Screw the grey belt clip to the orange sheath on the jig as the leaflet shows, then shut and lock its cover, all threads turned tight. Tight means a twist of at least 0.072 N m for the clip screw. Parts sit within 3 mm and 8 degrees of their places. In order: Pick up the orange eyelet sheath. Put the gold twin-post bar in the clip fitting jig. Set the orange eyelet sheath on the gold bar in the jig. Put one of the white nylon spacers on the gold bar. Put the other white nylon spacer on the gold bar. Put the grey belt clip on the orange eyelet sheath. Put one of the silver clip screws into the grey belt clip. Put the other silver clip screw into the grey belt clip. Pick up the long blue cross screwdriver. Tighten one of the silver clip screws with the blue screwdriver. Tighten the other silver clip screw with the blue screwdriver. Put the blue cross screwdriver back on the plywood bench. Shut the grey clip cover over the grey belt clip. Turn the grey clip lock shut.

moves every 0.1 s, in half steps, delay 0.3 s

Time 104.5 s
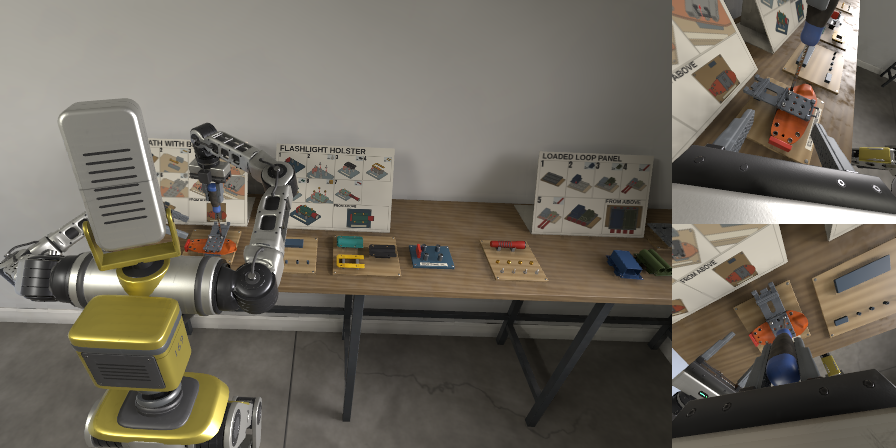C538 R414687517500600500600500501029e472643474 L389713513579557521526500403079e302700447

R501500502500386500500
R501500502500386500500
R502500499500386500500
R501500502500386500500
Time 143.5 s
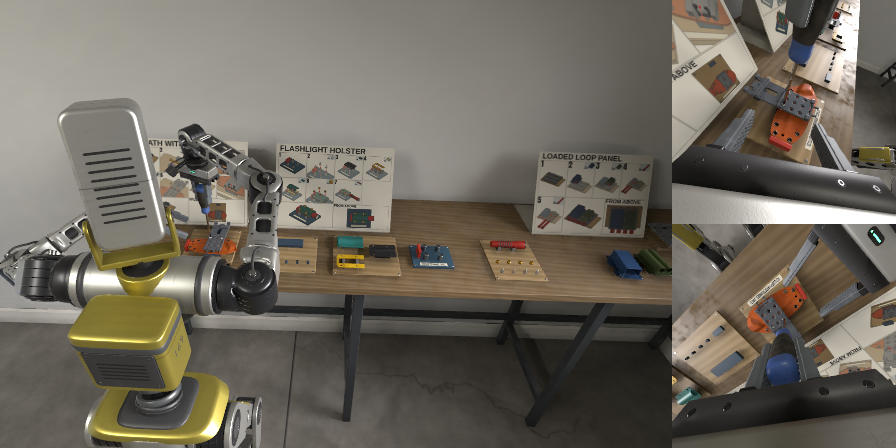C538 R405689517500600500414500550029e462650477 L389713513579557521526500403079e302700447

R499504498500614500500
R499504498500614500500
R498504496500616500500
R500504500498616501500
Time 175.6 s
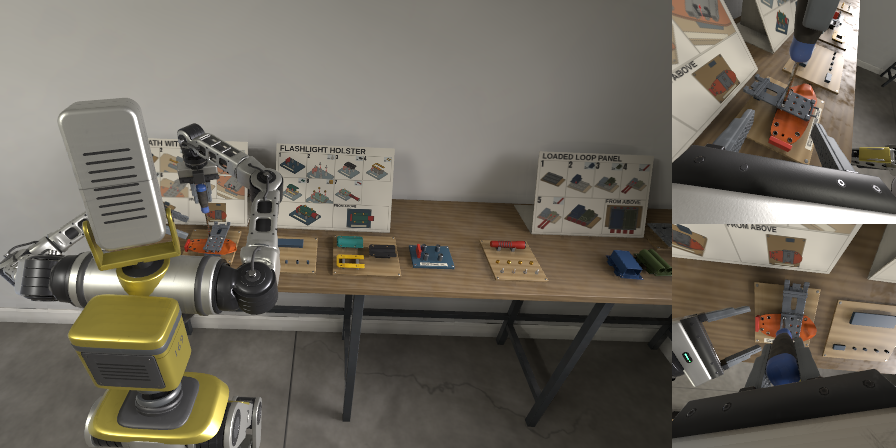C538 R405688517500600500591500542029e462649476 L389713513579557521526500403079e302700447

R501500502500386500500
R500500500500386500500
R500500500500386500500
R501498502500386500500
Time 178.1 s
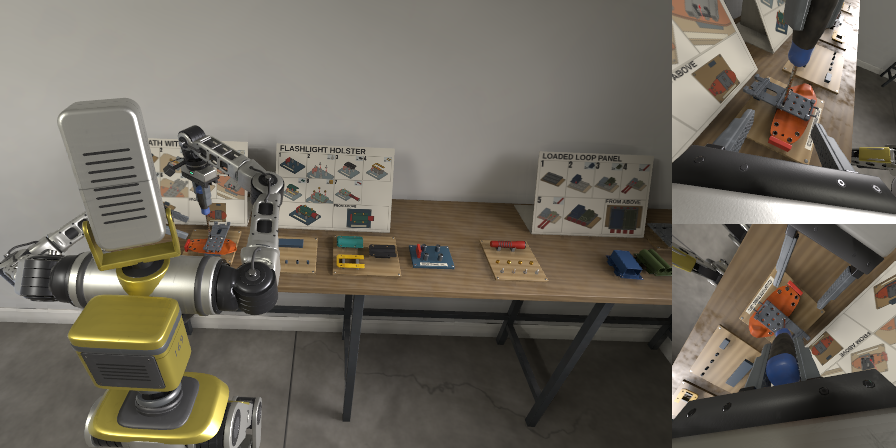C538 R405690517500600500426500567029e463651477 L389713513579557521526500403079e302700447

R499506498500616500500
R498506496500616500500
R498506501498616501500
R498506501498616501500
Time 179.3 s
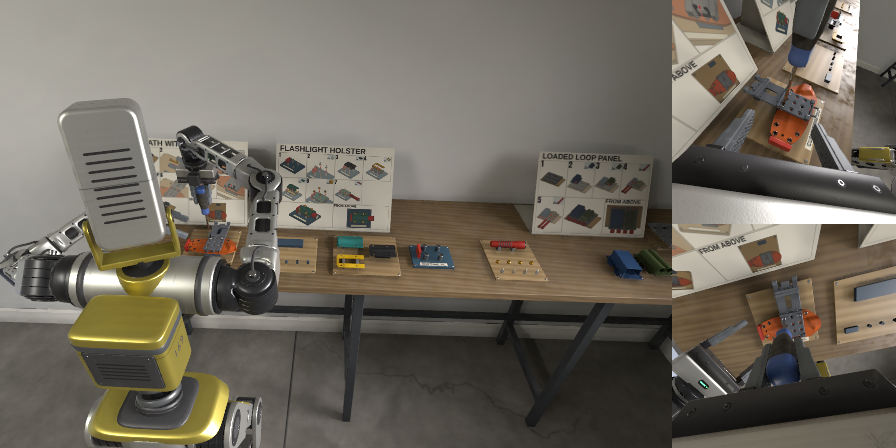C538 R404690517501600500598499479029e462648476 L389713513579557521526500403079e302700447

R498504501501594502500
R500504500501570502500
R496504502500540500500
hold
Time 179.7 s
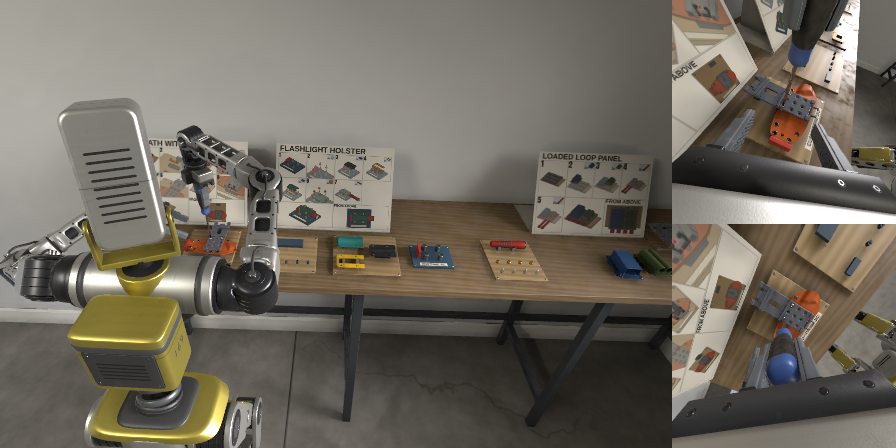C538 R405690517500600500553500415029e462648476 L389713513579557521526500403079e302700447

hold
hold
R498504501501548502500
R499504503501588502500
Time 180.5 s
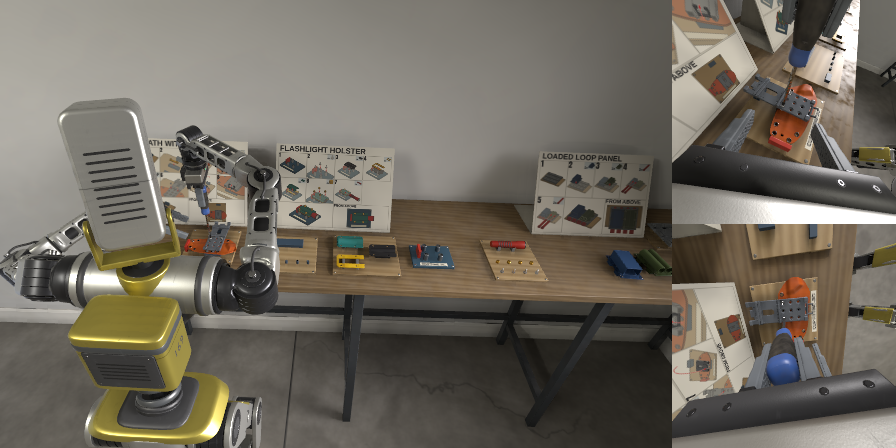C538 R404690517501600500496500400029e461647476 L389713513579557521526500403079e302700447

R501504502499500503500 L500500500
R501504502499486503500 L501494497
R500504500501472502500 L503486492502500499495
R498502501500476500500 L505478487
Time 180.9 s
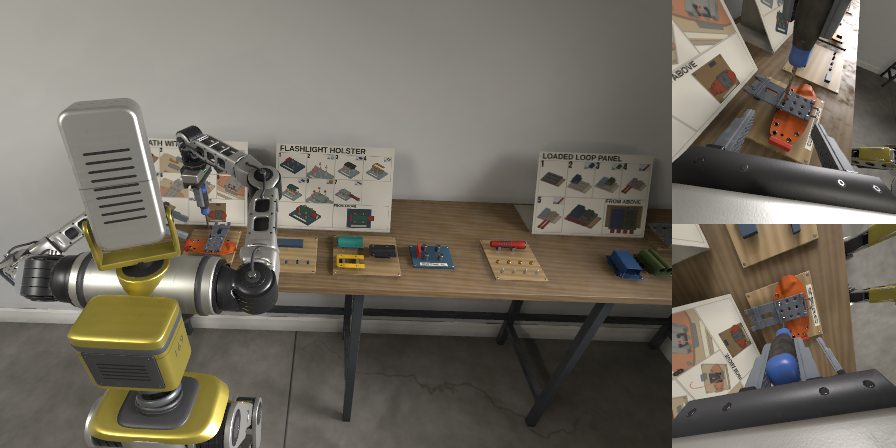C538 R404690517501600500491500400029e462647476 L389713513579557521526500403079e302700447

R496498502 L507472484504500498495
R498488501 L507468484504500498500
R501476497502498504500 L508466482506500498496
R503476497500490506500 L509466479
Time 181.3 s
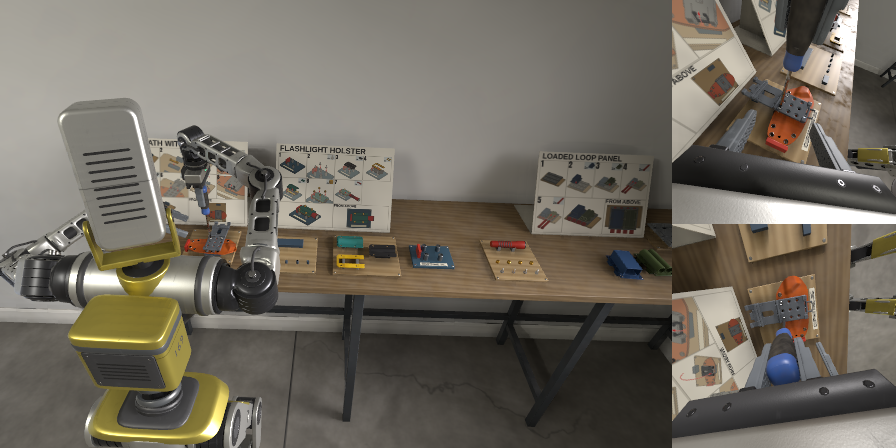C538 R404690518501600500505500400029e461647476 L390709511580557522526501403069e301698446

R509482494500480511500 L510468481504500498496
R510482487500466517500 L508468482504500498500
R513478484500456522500 L510468481506500498496
R514480481503452523500 L510466481506500498500
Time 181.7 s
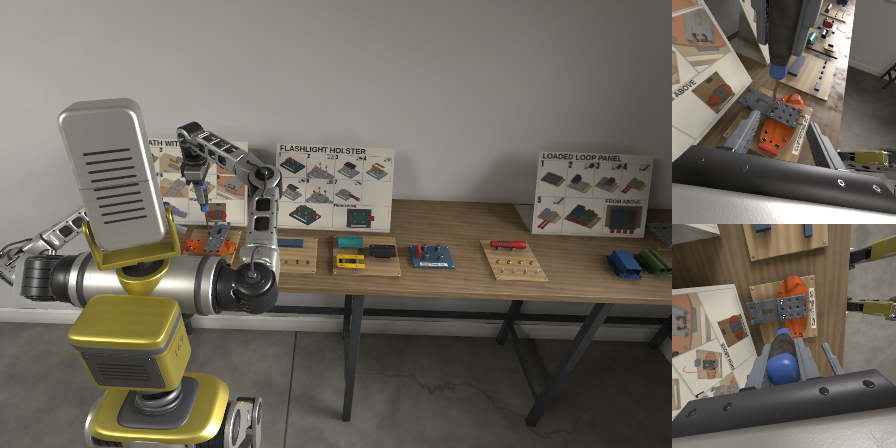C538 R405686517498600500510500401029e464645476 L392702507580555524526504404061e299696446

R511486485504456520500 L508468482504500498496
R512492487504460520500 L508468482504500498500
R510492487506460519500 L510468481504502498496
R511496485508460520500 L510466481506502498500
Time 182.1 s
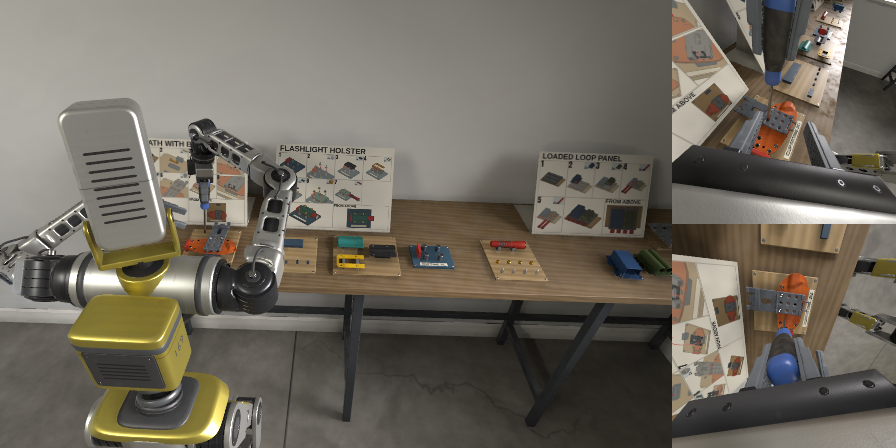C538 R407682514483599499540506409029e476647476 L394695503581553526526507404053e298694446

R511498485509460522500 L510466481506500498496
R513500484512458523500 L508468482504500498500
R511500485513458523500 L506470483504500498500
R510502483515460522500 L507476484
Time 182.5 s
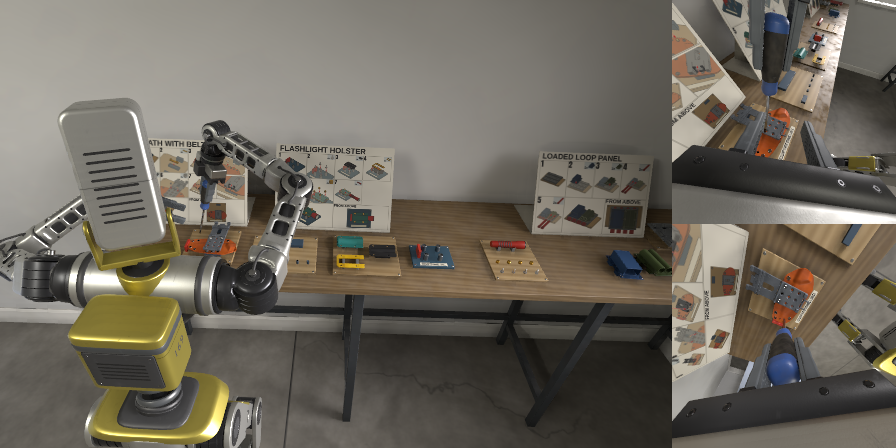C538 R410681511469595496563518425029e485652475 L395688499582551527526510404045e298692447

R510504483516462524500 L504482490502500499500
R511506485516464524500 L504490494
R510506487517464521500
R507508486519466520500 L510506504
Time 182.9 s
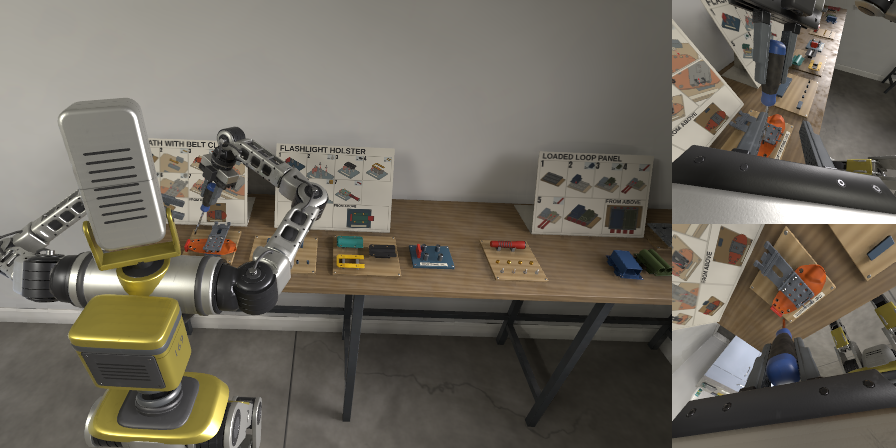C538 R412681507455589495578537449029e494659473 L397682496582550529526512404045e298690448

R507510484520466522500 L523514508
R507512486523462525500 L538522513
R509514485527462528500 L548530517
R507512484524470523500 L550530516
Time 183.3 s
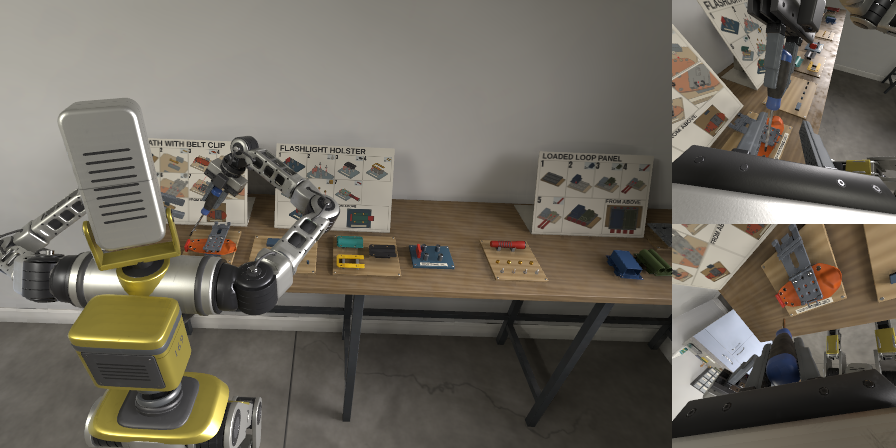C538 R414683505444583493581552473029e499665471 L398682496582549529526513404045e298690449

R504506488517480515500 L545526514
R500502496507488508500 L532520511
L523514508
R500500500500500500500 L512508504
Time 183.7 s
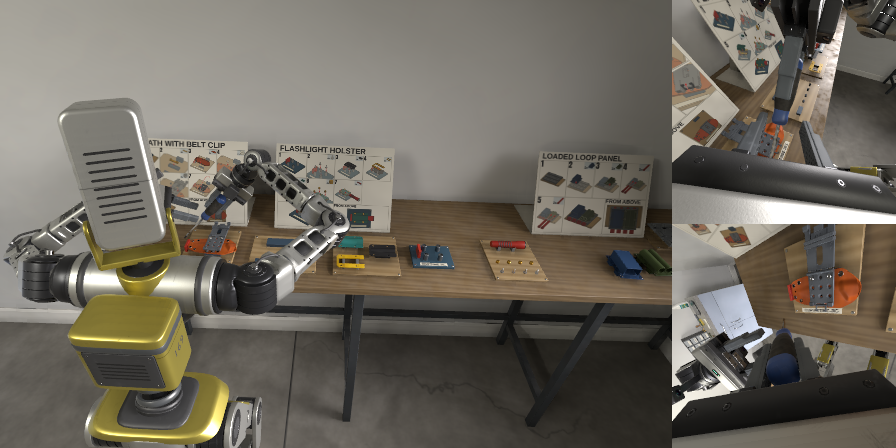C538 R415685502432573491573569504029e506673466 L407687499582549528526512404045e305694454

L505502502
hold
L500500500500500500471
hold
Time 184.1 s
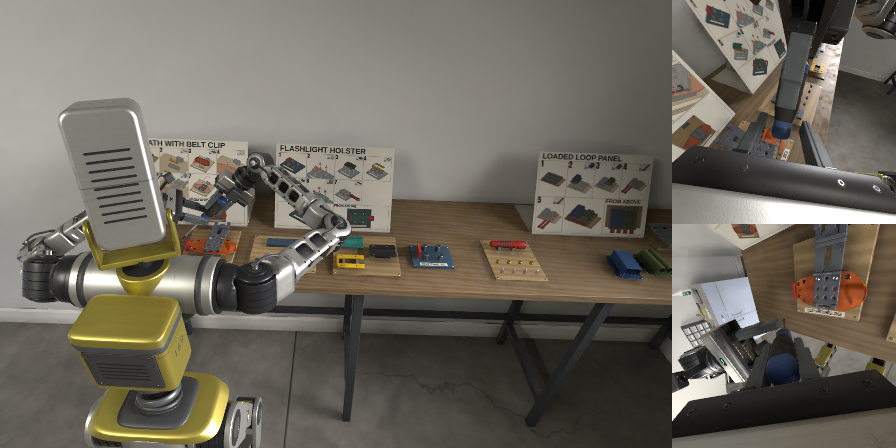C538 R415686501430571490570571510029e506675466 L413690501582549529526512404045e310697457

hold
hold
hold
hold
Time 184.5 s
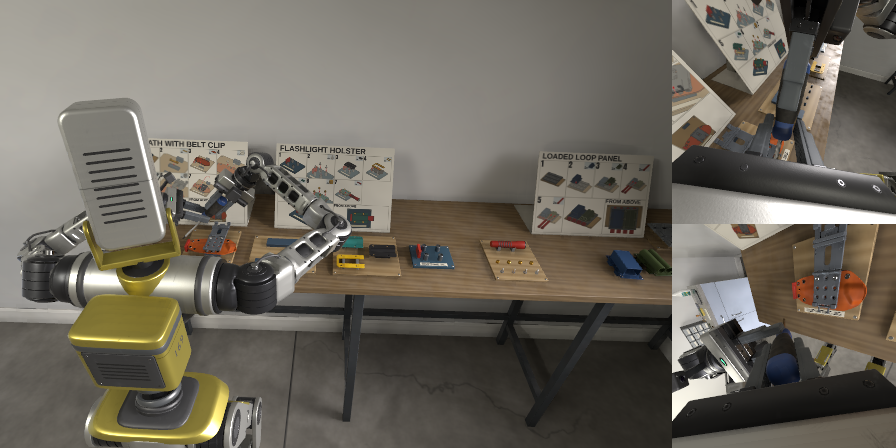C538 R415686501430571490570571510029e507675466 L413691501582549529526512404026e310697457

B500500499
B500500495
B500500488
B500500482
B500500476
B500500470
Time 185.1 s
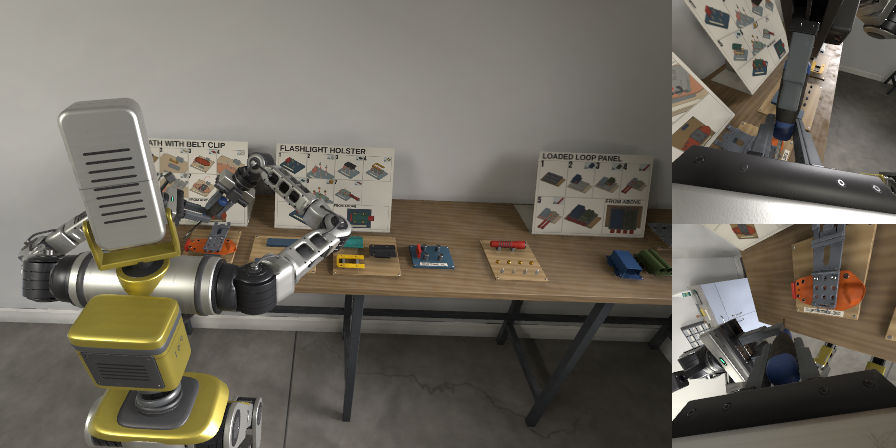C538 R416686501430571490570570509029e507675465 L414691501582549528525512404025e310697458

R503500501 B500500464
B500500458
L502500499 B500500453
B500500448
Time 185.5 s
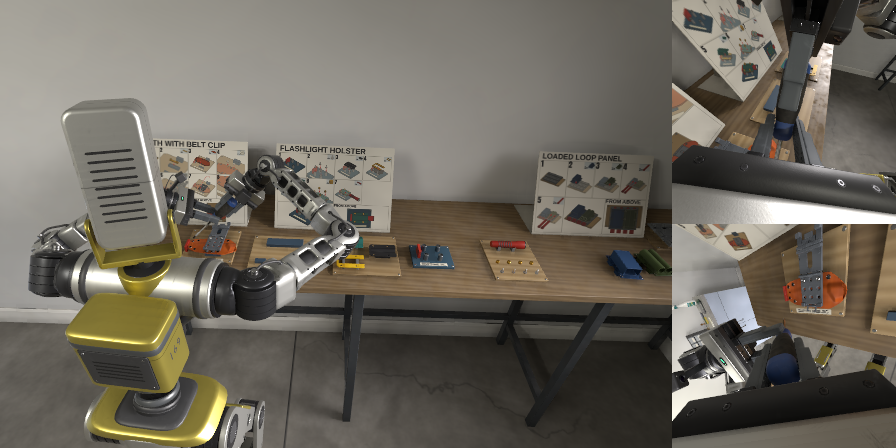C538 R426686500430571497571570503029e513675456 L424691500585549520516512402025e317697467

B500500443
B500500438
B500500434
B500500430
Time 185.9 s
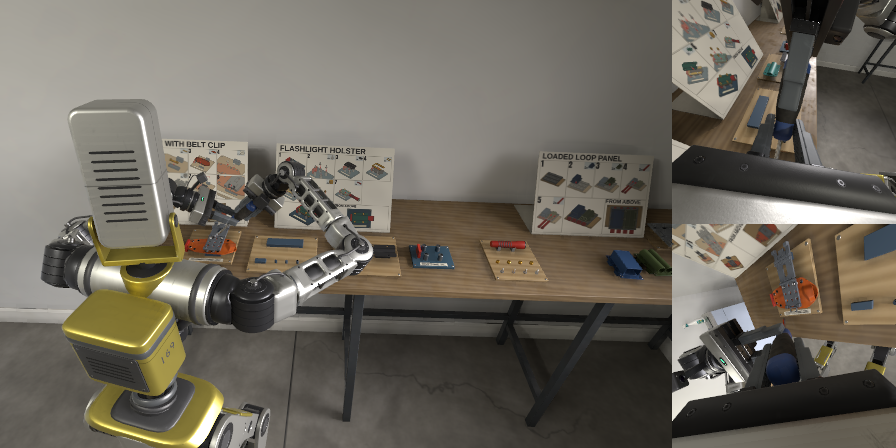C538 R440686497430571506571571493029e520675444 L438691497586549509503512401025e326697477

B500500427
B500500424
L499500498 B500500421
L499500498499502498500 B500500418
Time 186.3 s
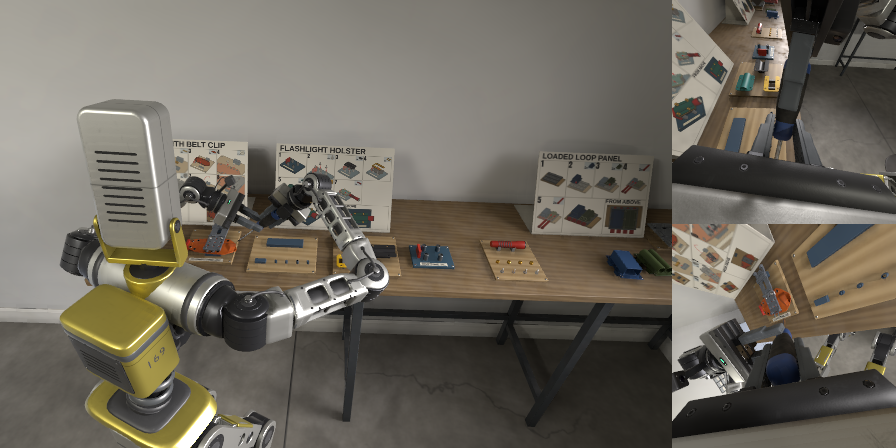C538 R463686487433571522567571478029e529675415 L461691488586550489481512403025e349697495

B500500416
L499498498 B500500415
B500500414
B500500413
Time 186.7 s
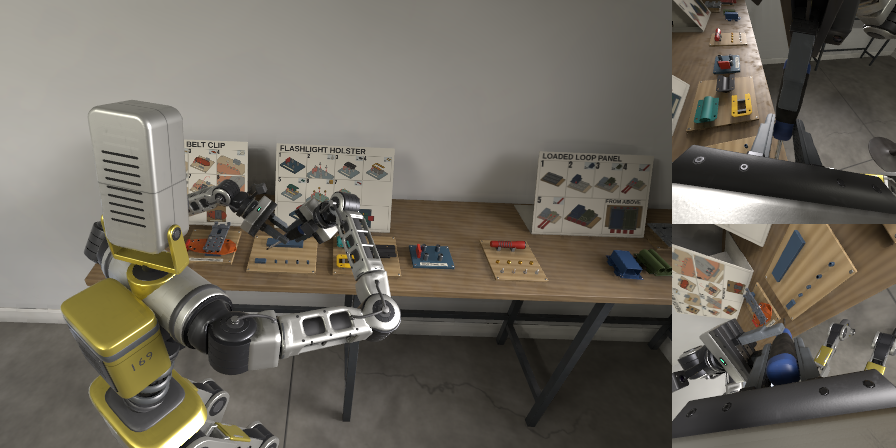C538 R484686472440571537560570462029e531675386 L482691474581549469458512410025e375697507

B500500412
B500500413
B500500414
R500500500 B500500415
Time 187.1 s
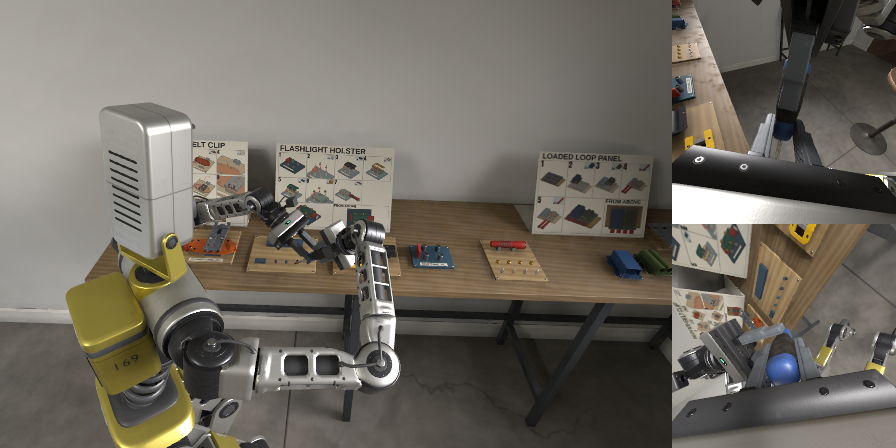C538 R502686450452571551548570448029e525675355 L500691452570549449436512424025e406697512

B500500416
B500500418
R499500498502500499500 B500500421
B500500424
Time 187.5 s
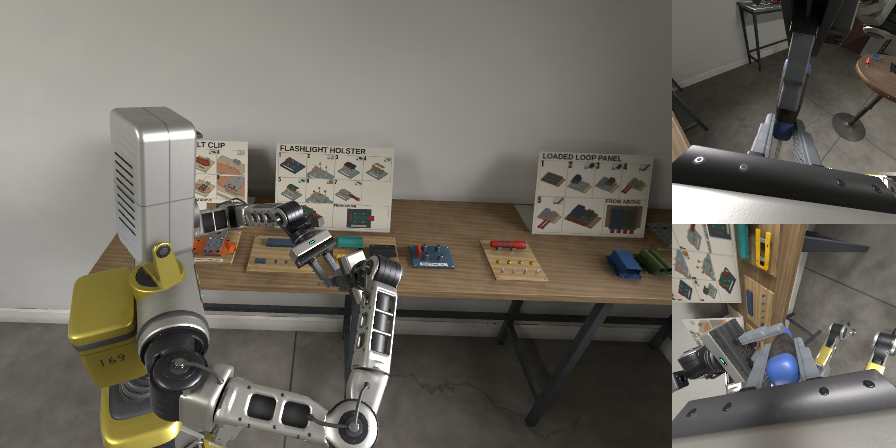C538 R512686428465571561535570438029e516675334 L511691431557549435421512440025e429697510

R500498500 B500500427
B500500431
B500500435
B500500439
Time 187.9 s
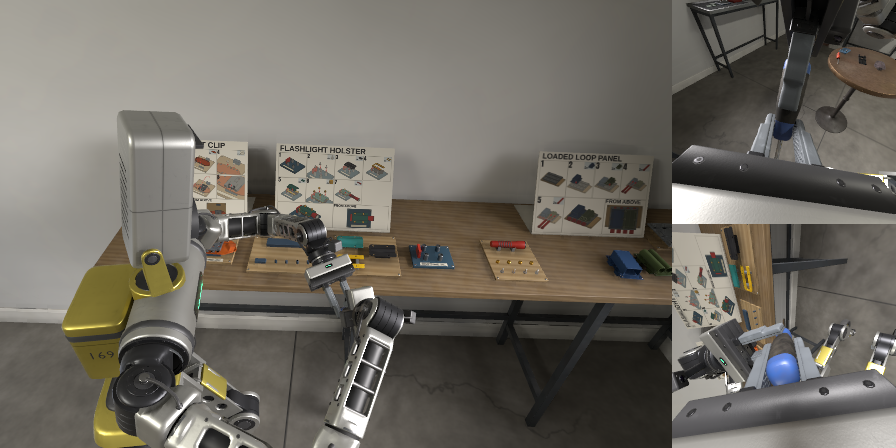C538 R518686403480571568520570432029e499675310 L517691406541549423409513460025e456697503

B500500443
L499500503500500500500 B500500449
B500500454
B500500459
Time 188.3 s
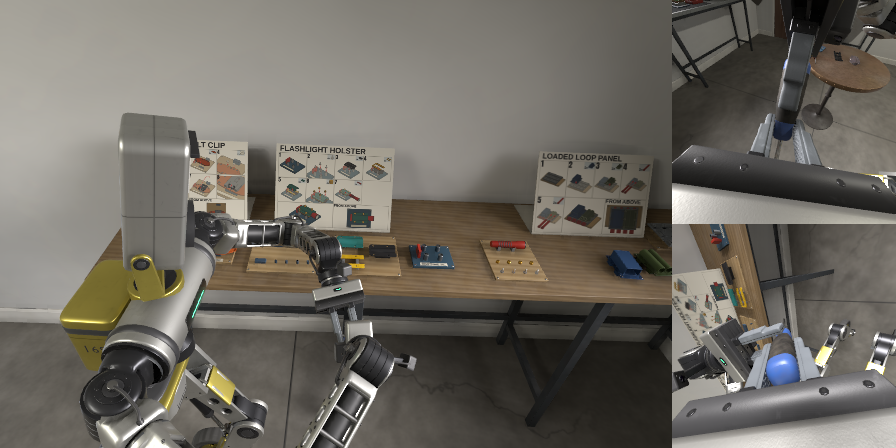C538 R517686381494571570505570429029e477675292 L518691383524549416403513480025e480697489

B500500465
B500500471
B500500477
B500500483
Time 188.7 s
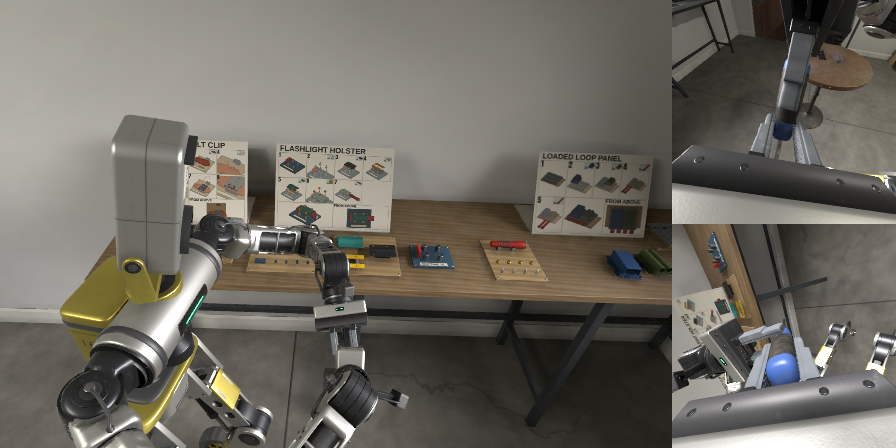C538 R515686367503571571497571429029e464675284 L516691370513549414401513492025e492697479

R503500501 L500500504 B500500489
hold
B504500502
B511500508
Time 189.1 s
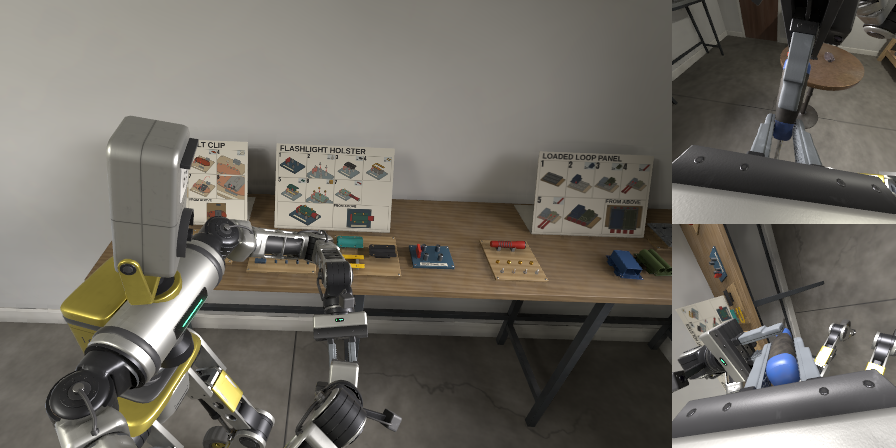C538 R514686362507571570493571430029e458675281 L514691365509550414401513497025e496697475

B519500513
B528500519
R501500497 L500500500 B536501524
R504500498500500500500 L501500502498500501500 B544501529
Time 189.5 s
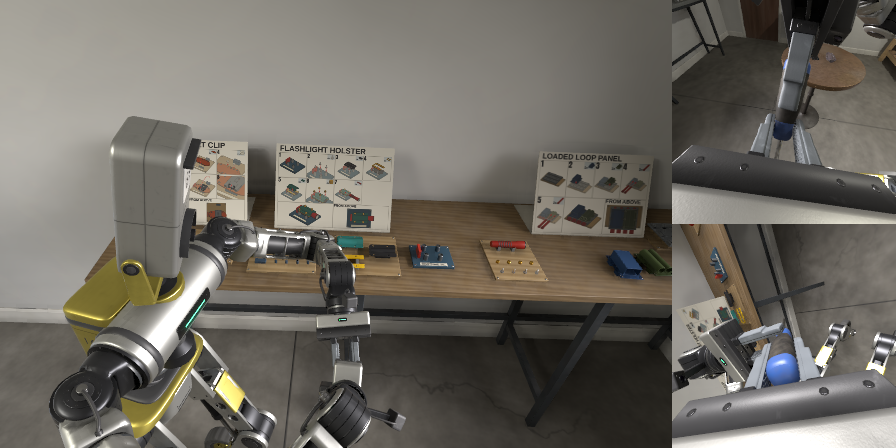C538 R518686363506571570495571429029e464675281 L519690366510550414401513495025e499697476

B550502534
B556502538
R502500499 L501500502 B561502542
B565502544
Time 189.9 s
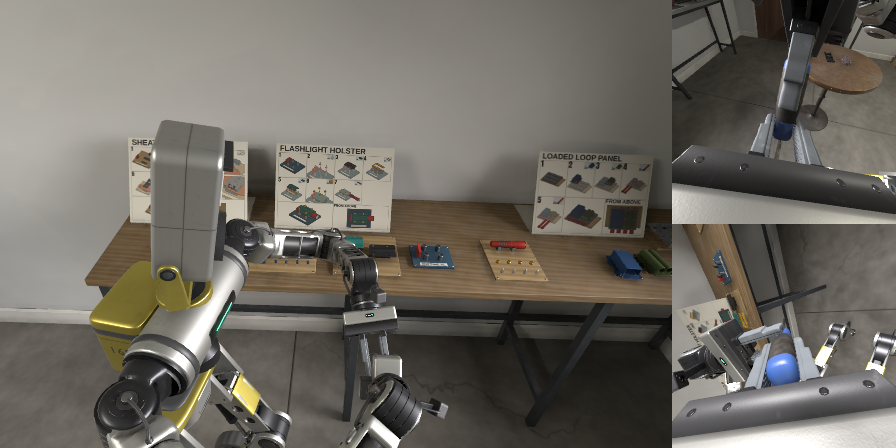C538 R534686367500571570500570429029e483675282 L535690370517549415402513488025e506697478

B568503547
B570504548
B572504549
B572503549
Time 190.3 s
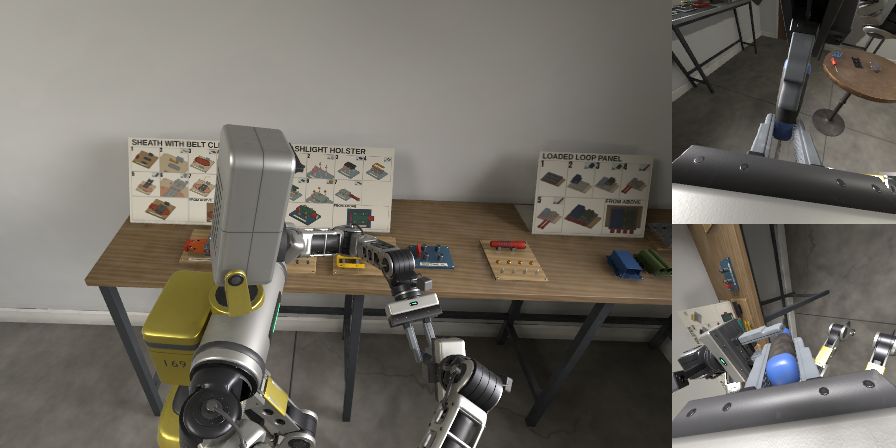C538 R563686378492571570508570429029e521675287 L563691381527549417404513476025e519697484

R502500499 B571503549
B569503548
B567503546
B563503543
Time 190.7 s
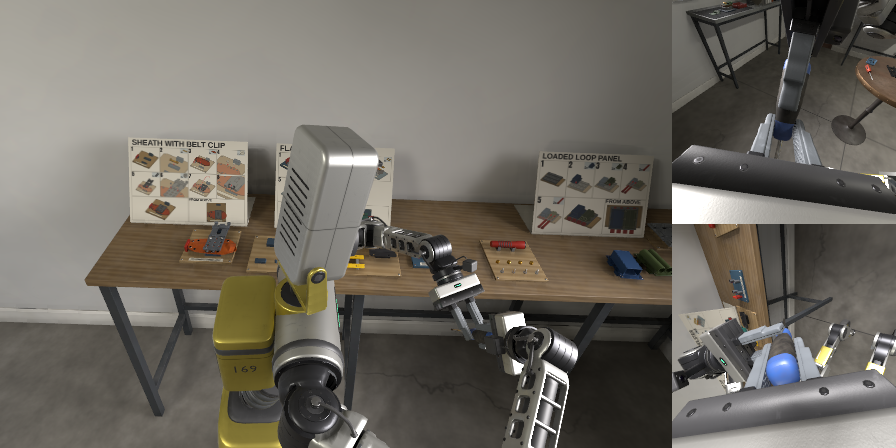C538 R597686397480571568520570432029e575675302 L597691400540549423409513461025e539697496

B558502540
B552502536
B546501531
B539501526
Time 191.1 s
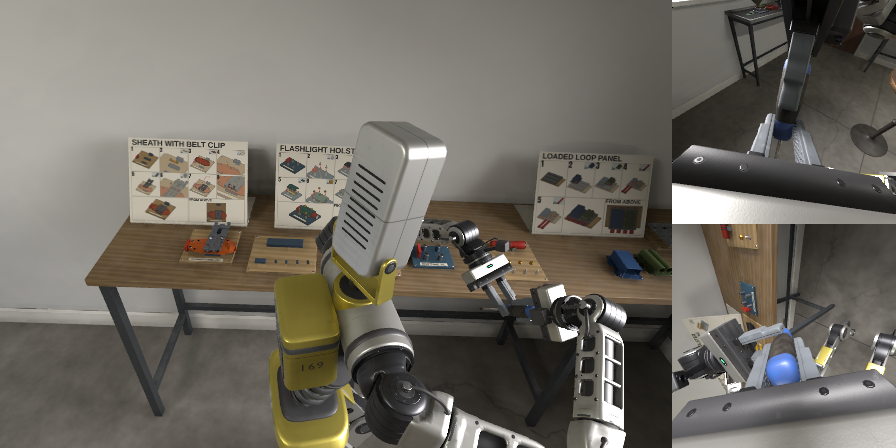C538 R619686414473571565528570435029e604675315 L618691417549549428414513450025e548697504

B531500522
L497498499 B523500516
B515500510
hold
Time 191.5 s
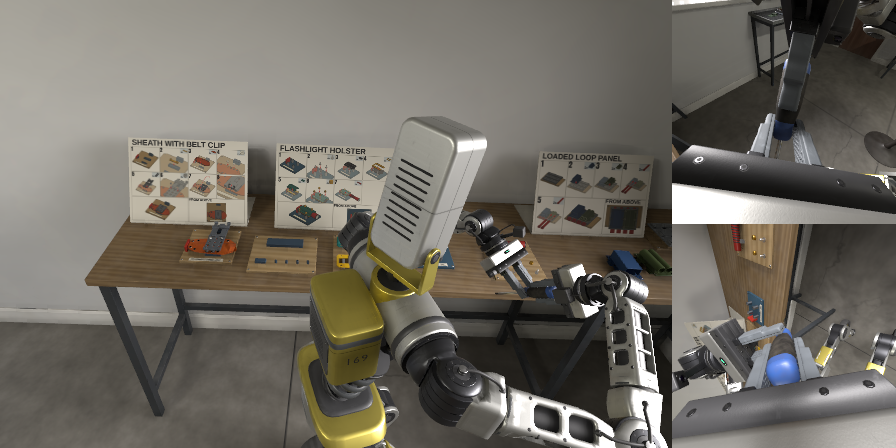C538 R635686429467571562533570437029e631675330 L634691431555549433419512443025e557697512

hold
R498498496 L497498497
hold
hold
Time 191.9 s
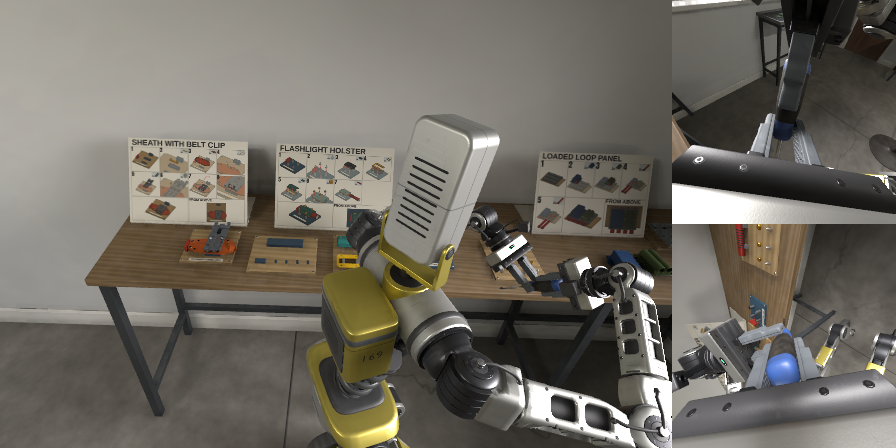C538 R639686433465571561535570438029e640675335 L638691436557549434420512441025e559697515

hold
hold
R500500500500500500523 L500500500500500500500
hold
hold
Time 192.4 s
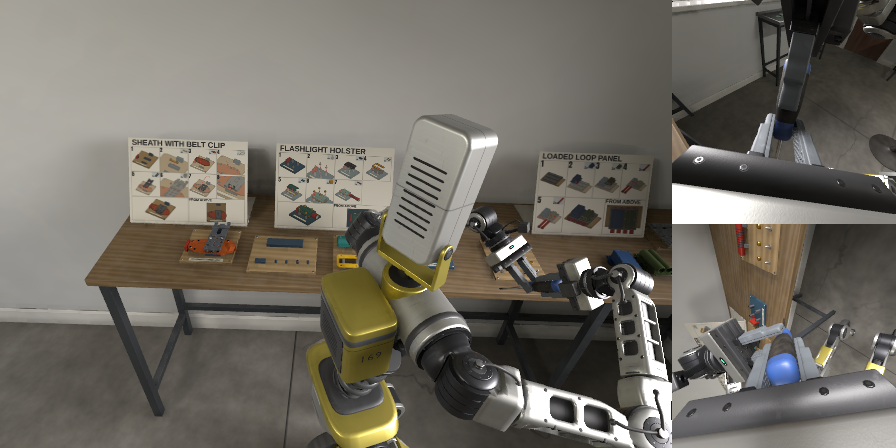C538 R638686432465571561535570438029e639675335 L638691435557549434420513441025e560697515

hold
R500496496
R505486487
R515468472
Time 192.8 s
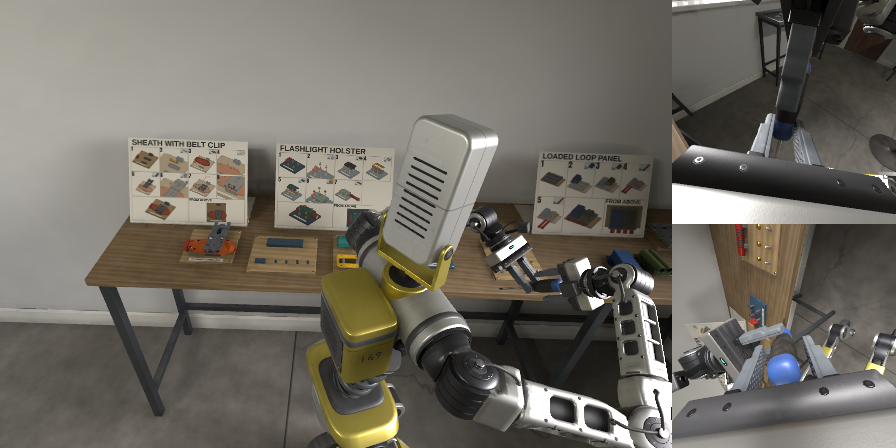C538 R639686432466571561535570438052e639675335 L638691435557549434420513441025e560697515

R526450457
R532448457497502497500 L500500506501498502500
R535470475493504492500 L500500522502494504500
R534496499488506487503 L498498548506486509500
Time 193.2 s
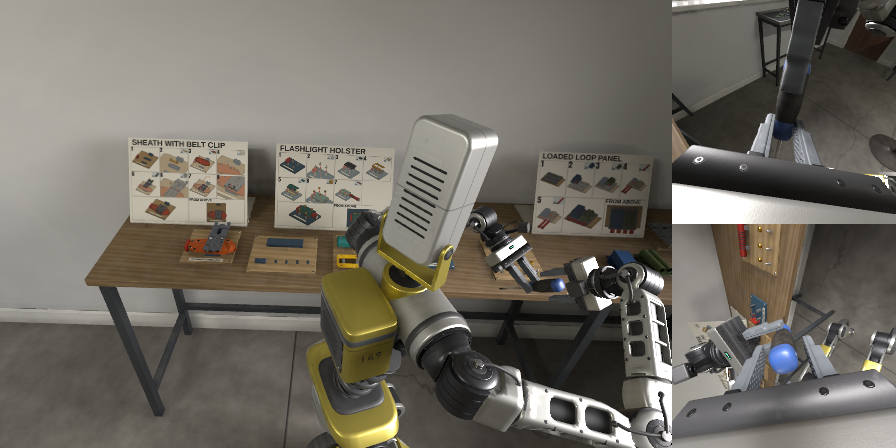C538 R642679427466571561535570438052e639672332 L638691435557549434420513441025e560697515

R529518518485506484500 L496498580510476515500
R527528528482506483505 L495498604513470521500
R525530531483508485500 L494498619514466524500
R525530529485508484504 L494496628514462524500
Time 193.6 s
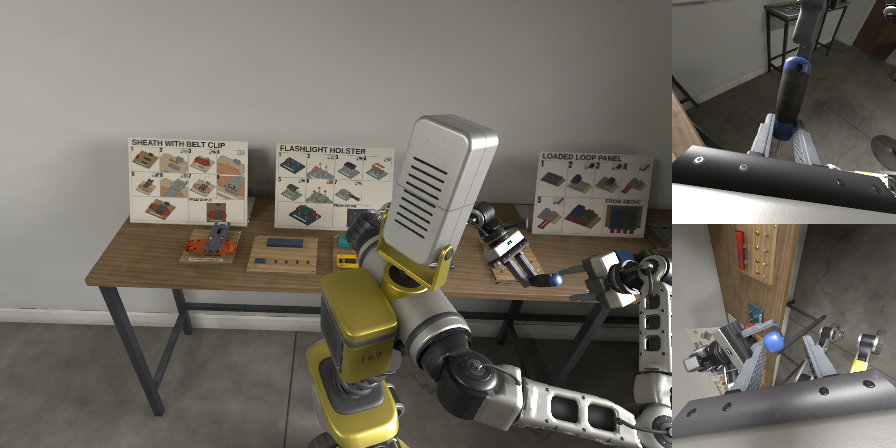C538 R648676425472577558537564433052e639668333 L637691442559554440424511435025e558695517

R524530527487508484500 L493498630517462526500
R525530529484508483500 L490498629517464526500
R525530529484506483500 L487502628516464524500
R525530529485506484504 L484506630513466523500
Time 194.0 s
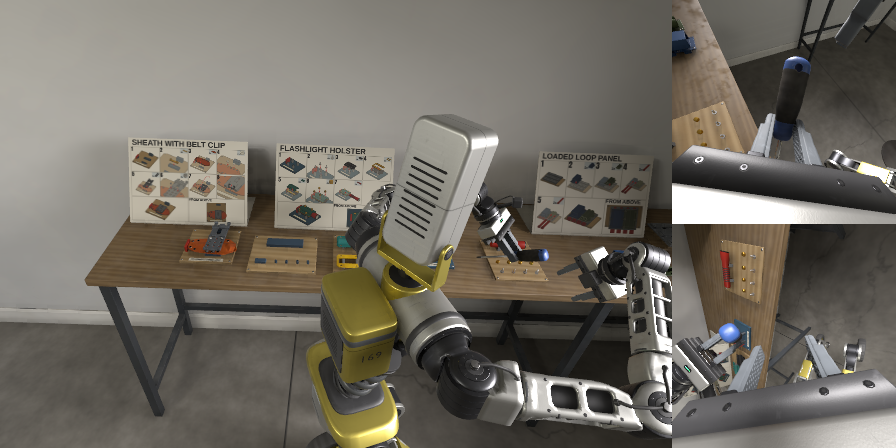C538 R654684432486586548540550423058e641665342 L636690471561571465445506417025e548685524

R526528526485508484500 L481510629513468521500
R526528526485508484500 L478512626512472519500
R524528527485508484500 L475518625511474517500
R525528529485508484503 L472522622510476515500
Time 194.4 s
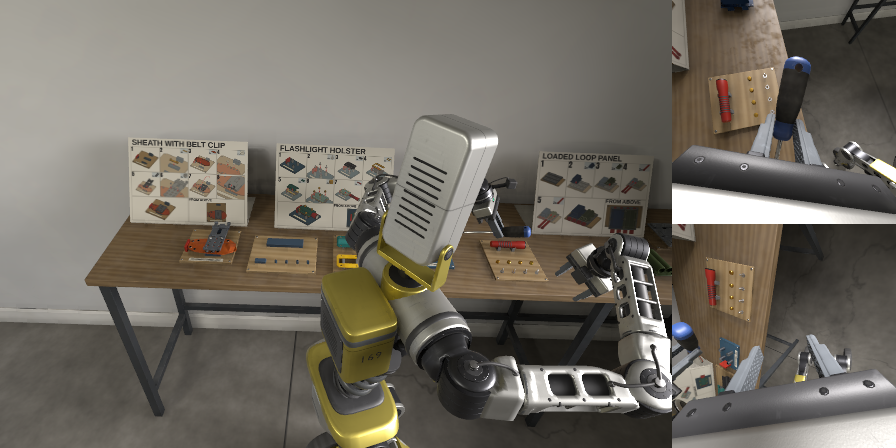C538 R659689437497592540541537417062e641663348 L633691495554582484463507407025e544680526

R525528529484508483500 L469526621510480513500
R526528526486506482500 L466530618509482511500
R526528526487506484500 L464534614508484510500
R524526527485508484500 L463538612506488509500
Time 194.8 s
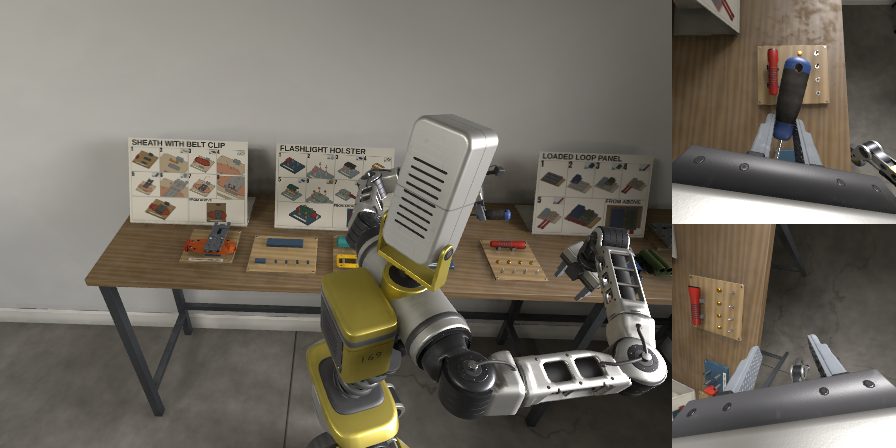C538 R665696444511596527540521411065e641660361 L626696525544590502481511402025e536676528

R522524528485508484500 L461540611505490507500
R520522522488506486503 L458542610505490507500
R518518517491504489500 L458542608505490507500
R511512511493502494500 L462542604504490505500
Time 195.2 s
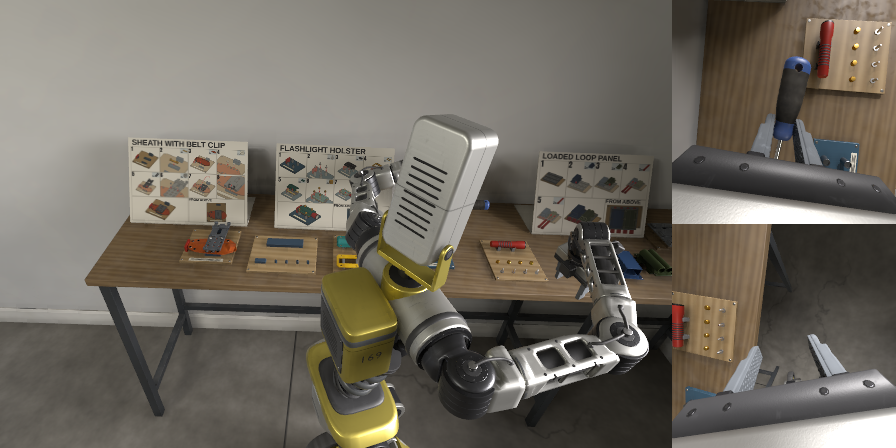C538 R670702450524596516537507407065e638659372 L618704549538592509490514402025e530676529

R505506507497502497500 L466548596504492505500
L473554576504494505500
L485560547503496503500
L495562526
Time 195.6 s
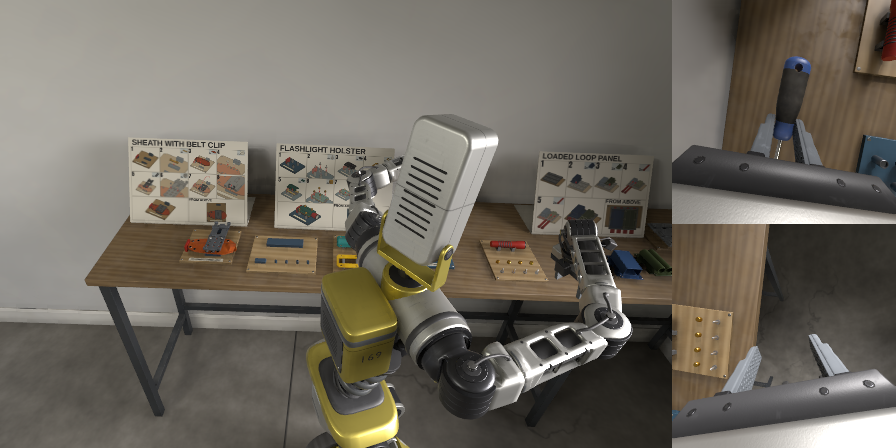C538 R672705452529595511535500406068e636660377 L609713571533593514496516401025e530676529

L499562513
L500552506
L501538502
L500522500
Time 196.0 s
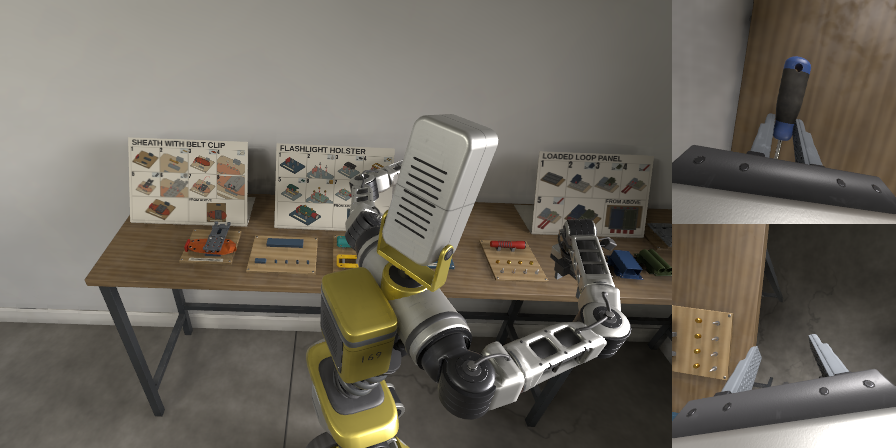C538 R672705452529595511534500406068e636660377 L607726579531594516497517402025e531680528

L500508500
L500502500500500500513
hold
hold
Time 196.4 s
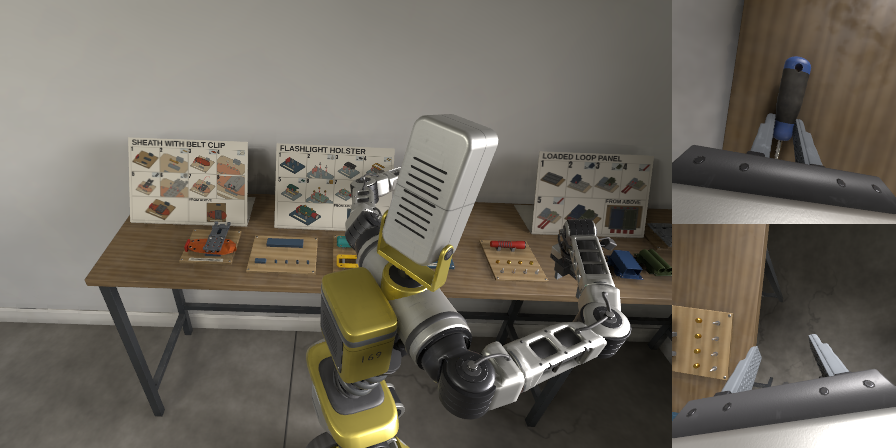C538 R672705452529595511534500406068e636660377 L607732579532594516497517402025e532681528

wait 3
L497486497
L491470495
L490450485500502500500
L496436469497506499495
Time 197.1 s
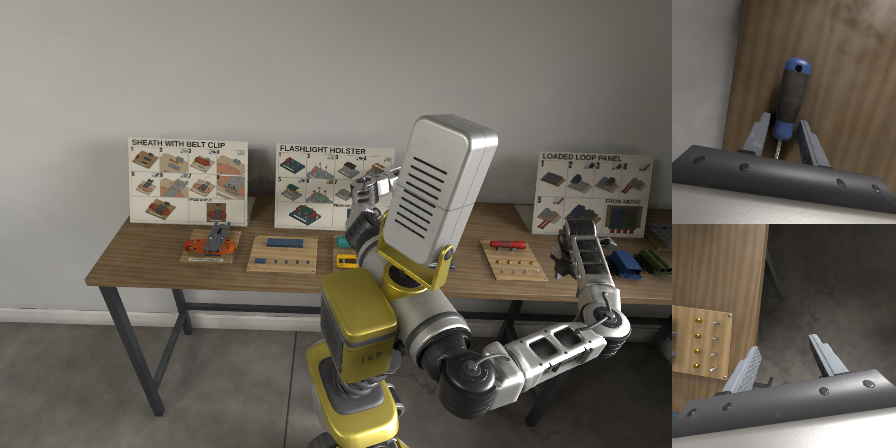C538 R672705452529595511534500406068e636660377 L607732579532594516497517402038e532682528

L520434444495514498500
L547442420491522495495
L561450406491528495500
L561452406491528495495
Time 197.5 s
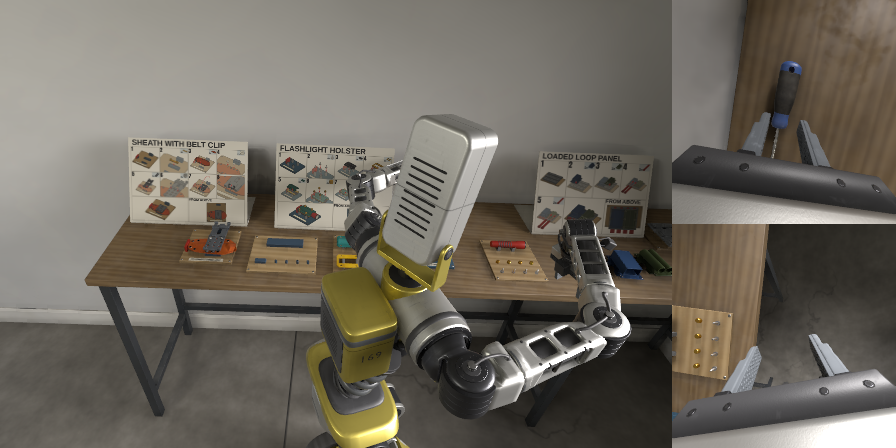C538 R672705452529595511534500406068e636660377 L606721574533593514494517402033e528677528

L558452403489530494500
L554456398489530494495
L544462391489532494500
L533466385489532494495
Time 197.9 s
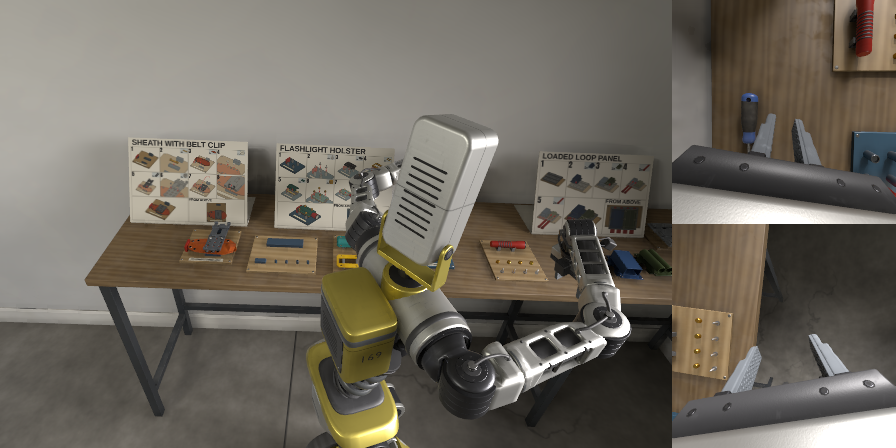C538 R672705452529595511534500406068e636660377 L619710555538593501476511404024e534678528

L521474381489534494500
L511482379488534492496
L498492378488534492500
L487498378489534494497e496506500
